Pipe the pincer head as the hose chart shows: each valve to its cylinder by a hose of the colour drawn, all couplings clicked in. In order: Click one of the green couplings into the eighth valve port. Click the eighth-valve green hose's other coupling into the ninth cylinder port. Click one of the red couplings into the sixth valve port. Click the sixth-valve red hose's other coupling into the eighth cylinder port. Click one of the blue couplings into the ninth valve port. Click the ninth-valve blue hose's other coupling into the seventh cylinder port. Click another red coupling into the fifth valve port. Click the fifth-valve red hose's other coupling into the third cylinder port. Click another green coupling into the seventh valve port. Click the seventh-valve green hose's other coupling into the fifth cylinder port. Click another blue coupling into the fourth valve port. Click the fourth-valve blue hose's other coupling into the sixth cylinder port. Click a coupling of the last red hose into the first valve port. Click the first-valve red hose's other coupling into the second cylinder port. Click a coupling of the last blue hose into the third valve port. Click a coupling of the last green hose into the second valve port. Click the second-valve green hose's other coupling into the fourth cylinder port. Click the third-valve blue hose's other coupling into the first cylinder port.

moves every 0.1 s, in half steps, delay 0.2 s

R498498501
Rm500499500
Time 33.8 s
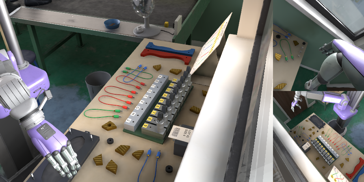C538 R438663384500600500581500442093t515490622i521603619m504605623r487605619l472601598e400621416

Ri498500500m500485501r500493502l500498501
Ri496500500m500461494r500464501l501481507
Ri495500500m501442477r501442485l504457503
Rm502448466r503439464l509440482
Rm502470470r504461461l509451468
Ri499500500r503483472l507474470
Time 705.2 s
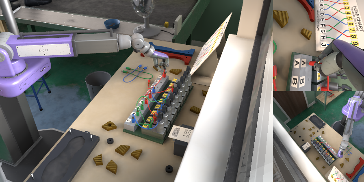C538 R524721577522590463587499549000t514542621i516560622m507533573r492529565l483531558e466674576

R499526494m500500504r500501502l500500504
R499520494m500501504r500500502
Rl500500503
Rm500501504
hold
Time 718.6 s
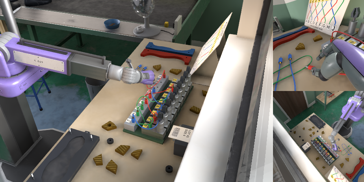C538 R500731579488571569598500518009t515528622i515567623m506537587r491531578l482532570e455693541

R496508511503498493500
R493518522503498487500
R493526524504500489500l500501501
R494528518t500502500
R496526511t500503500i500497500l500500501
R498528509
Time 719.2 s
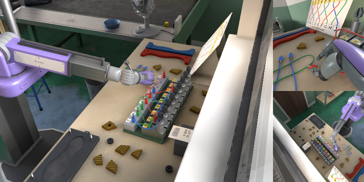C538 R499734583492571570598493518009t515528622i515567623m506537587r491531578l482532570e452699544

R499522504
R498518502t500505499i500497500m500499499r500500499l501500499
R498516500t498509497i501492498m500498496r500499496l501499497
Rt495498501i500499500m500500501r500500499l501500500
R498510502t493495501i500501500
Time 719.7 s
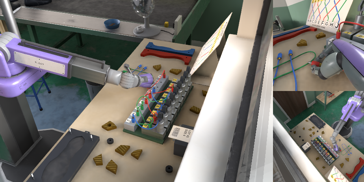C538 R499739584492570571598493518001t520534621i516563622m506536586r491531578l482532570e452703545

Rt495498501i500499500m500501502
Rt496504499i501493499m500499497r500499497l501500499
Rt497509497i502488497m500498496r500499496l501499496
Rt497510497m500498496r500499496l502499496
Ri501488497m500498496r500499496l502499496
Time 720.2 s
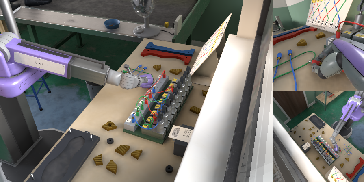C538 R499740584493570571598492518000t520537620i516563622m506536585r492531577l482532569e452703545

Rm500498496r500499496l502500496
Rm500499496r500499496l501499496
Ri501488497m501499496r500499496l501499496
Rm501499496r500499496l500500497
Rm500499496r500499496
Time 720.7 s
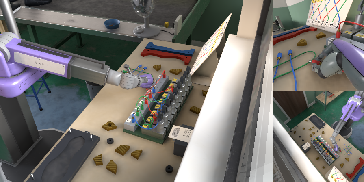C538 R499740584492570571598492518000t520538620i517562622m507533577r492529570l484530560e452703545

R498506502t496510497i501487497m500499496r500499496l500501498
R498502502m500499496r500500496l500501498
R498498500
R498492500m500500497r500500497l500500499
R498478500
R498458500t498512496i502487497m500501498r500500497
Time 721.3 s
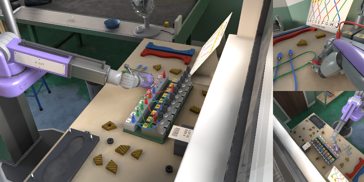C538 R499739584492570571598493518000t518537621i516561622m507531572r492529566l483531557e452702545

R498436498t499510497i501491498
R496420499498498498500t500507498i501495499m500501501r499501499l501500501
R496404499487496495500t500508498i501494499m500501503r499501500l501500503
R496402501475496491500t501510497i501493498
R496432501480496492500t501512496i501491498m500500501l501500502
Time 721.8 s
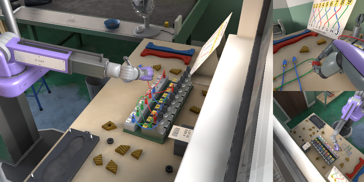C538 R499721584493575566598492520000t515535622i516560622m507533572r492529565l483531558e452688546

R498470500491498496500t501512496i501489497m500500499r500500498l501500500
Rt501513495i502487496m500500498
Rt501509497i501491498
Rt501507498i501494499m500500501l501500502
Rm500500503r500501500l501500503
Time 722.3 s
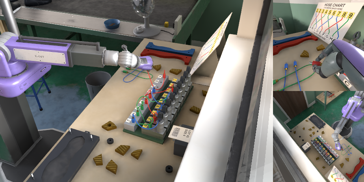C538 R499715584494580560597491522000t515536622i516561622m507533571r492529565l483531557e451678548

R498496498498500498500i501493498r500500501
R502476498482496492500t501509497i501492498
R503452495462492486500
R508442492448490481500r499500498
R512448489444490480500i502491498m500500499
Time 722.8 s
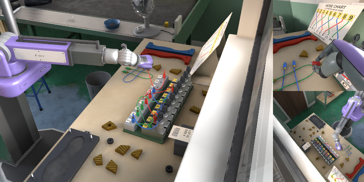C538 R500710583497589546596489527000t515536622i516560622m507533574r492529567l483530559e451672551

R519456485444490480500i501492498l500501500
R525462482444490480500t501510497i501490498m500500498r500500497
R532470478444490480500t501512496i501489497l501500499
R537476475444490480500t501514495i502488497m500500498r500500497l501500499
R545484471444490480500t502516494i502487496
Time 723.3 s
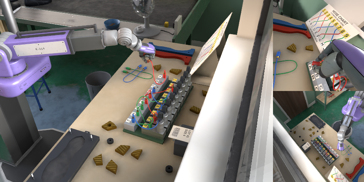C538 R506702578510599504591489539000t515536623i516560622m507533572r492529566l483531558e452657562

R554490465446490480500t502517493i502485495m500499498
R562494459446490480500t502518493
R570498455444490480500i503484495l501500500
R580510453444490480500t502517493
R583528452448490481500
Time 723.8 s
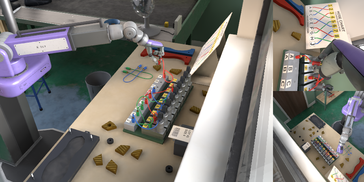C538 R523699566530585457585497552000t515537622i516560622m507532570r492529564l483531557e460657569

R573552459464492486500
R552570468480496492500
R532576478
R518570488
R506556492
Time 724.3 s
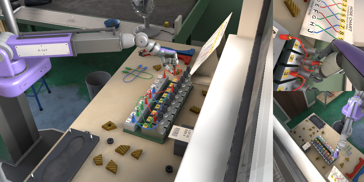C538 R538711558538571441583503556000t514537622i517560622m507532570r492529564l483531557e472672569

R503542495500500500500t503514495i501486496
R500524498t502509497i500491498
Rt501508497i500493498m500500501
R498500498t501510497i501492498m500501502l501500502
Rt501510497
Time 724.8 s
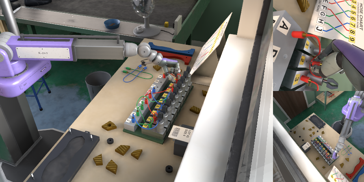C538 R539721557538571440583503556000t515536623i516560622m507532570r492529564l483531557e474680569

Rm500500502r499500500
R496498499502500498500
R494502499506500492500
R494506499508500492500
R496506499
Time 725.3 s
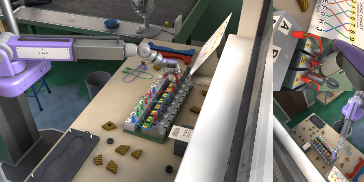C538 R539722557540571442583499556000t515536623i516560622m507532573r492529565l483531558e473681568

R498504498
R500504500
hold
R498502498
hold
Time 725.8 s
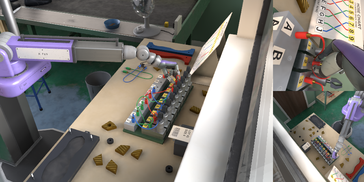C538 R539723557541572443583497556000t515536623i516560622m507532573r492529565l483531558e472683567

R498500498
hold
hold
hold
R500500498
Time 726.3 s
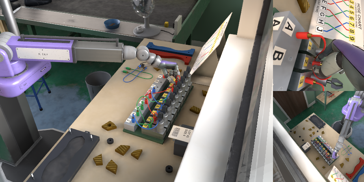C538 R539723557541572443583497556000t514536623i516560622m507532573r492529565l483531558e472683567

R499502496
R499504496t501510496l501500502
Rt502512495i502489497m500500499l501500501
R500504498t502513495i502488497m500500498r500500498l501500500
Rt502514495i502486496
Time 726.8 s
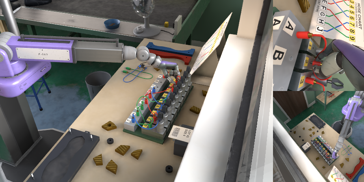C538 R539724557541572443583497556000t514537622i516561622m507532572r492529566l483531558e472684567

Rt503516494i502484495
Rt504517493i503482494m500500499r500500498l501500500
hold
Ri503483495
Rt504519492i504480494
R497502497
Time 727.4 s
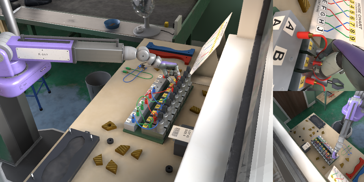C538 R539724557541572443583497556000t513537622i516560622m507532571r492529564l483530557e472684567

R497504497t504519492i502479493
R497506495l500501500
R499508494
hold
R499508496
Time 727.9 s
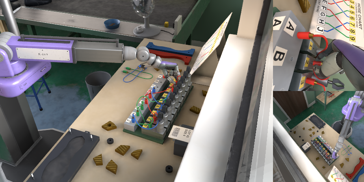C538 R539725557541572443583497556000t513537622i516560622m507532570r492529564l483531557e472684567

hold
hold
hold
hold
R499508494
